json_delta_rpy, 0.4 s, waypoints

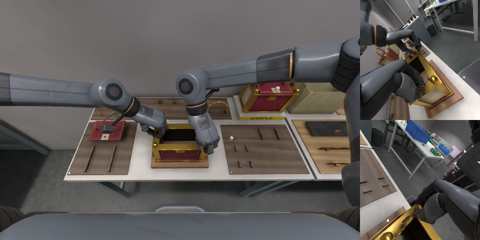R 354 -90 930, 0 0 -100, -92 -40 0, 11, tips 16 33 123, 25 61 125, 6 60 124, -13 42 57. L 393 87 927, 0 0 -100, 0 100 0, 0, tips 16 -37 123, 24 -52 124, 6 -53 124, -14 -43 56. Base. Head 0 55. Camera 121 0 1405, 57 0 -82, 0 -100 0

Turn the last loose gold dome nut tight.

{"right": {"position": {"x": 0.8, "y": -2.5, "z": -0.3}, "rotation": {"roll": 0.1, "pitch": 0.1, "yaw": -51.4}, "grip": 0.00, "thumb": {"thumb_x": 3.4, "thumb_y": 13.1, "thumb_z": -4.0}, "index": {"index_x": -1.0, "index_y": -9.5, "index_z": -3.0}, "middle": {"middle_x": 0.0, "middle_y": -4.8, "middle_z": -1.8}, "ring": {"ring_x": 0.1, "ring_y": 0.4, "ring_z": -0.4}}, "left": {"position": {"x": 1.2, "y": 1.1, "z": -4.9}, "rotation": {"roll": 0.2, "pitch": 0.1, "yaw": 0.3}, "thumb": {"thumb_x": 7.6, "thumb_y": -36.9, "thumb_z": -19.9}, "index": {"index_x": -2.0, "index_y": 21.7, "index_z": -11.9}, "middle": {"middle_x": 0.0, "middle_y": 18.5, "middle_z": -10.3}, "ring": {"ring_x": 0.1, "ring_y": 0.0, "ring_z": -0.1}}, "head": {"pan": 0.1, "tilt": 0.0}}
